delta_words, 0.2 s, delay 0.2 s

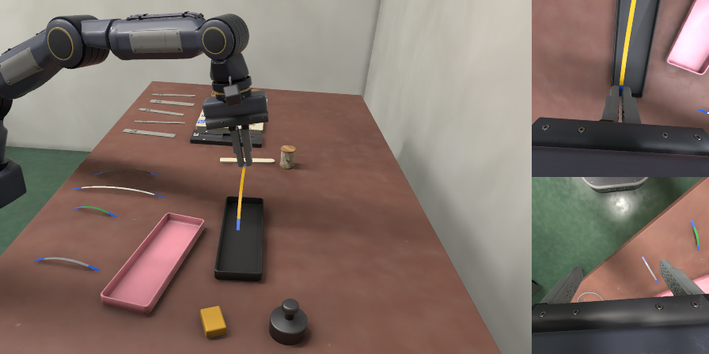R -449 304 571, 0 100 0, 60 0 80, 110. L -17 369 740, 19 98 -7, -98 20 0, 4. Camera 505, 3 48 88, 100 -6 0

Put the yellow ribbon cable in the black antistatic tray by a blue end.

R right 0 tipaway 0 L down 13 away 1 tipleft 1 open 1
